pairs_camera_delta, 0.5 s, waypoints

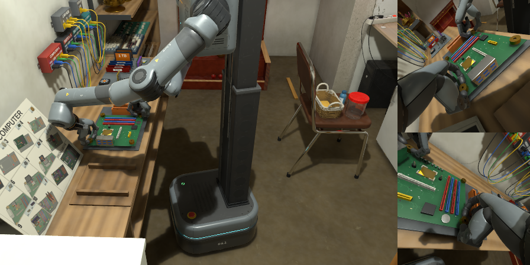R -265 -75 1511, 0 80 60, -92 -23 31, 8, tips 17 29 107, 25 62 108, 6 44 68, -13 41 61. L -445 36 1362, 0 80 60, -21 59 -78, 6, tips 18 -31 107, 25 -63 108, 6 -45 63, -14 -43 56. Base. Camera 872, 0 -80 -60

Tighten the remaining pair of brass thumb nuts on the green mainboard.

R: position x=+0 y=+0 z=+1 rotation rx=+0.1 ry=-5.7 rz=-4.2 grip=+3 thumb thumb_x=+0 thumb_y=-2 thumb_z=+0 index index_x=+0 index_y=+2 index_z=+0 middle middle_x=+0 middle_y=+0 middle_z=+0 ring ring_x=+0 ring_y=+0 ring_z=-1 | L: position x=+0 y=+0 z=+0 rotation rx=+0.1 ry=-5.1 rz=-3.8 grip=+3 thumb thumb_x=+0 thumb_y=+3 thumb_z=+0 index index_x=+0 index_y=-3 index_z=+0 middle middle_x=+0 middle_y=+0 middle_z=+0 ring ring_x=+0 ring_y=+0 ring_z=+0 | base forward=+0 left=+0 turn_left=+0.0
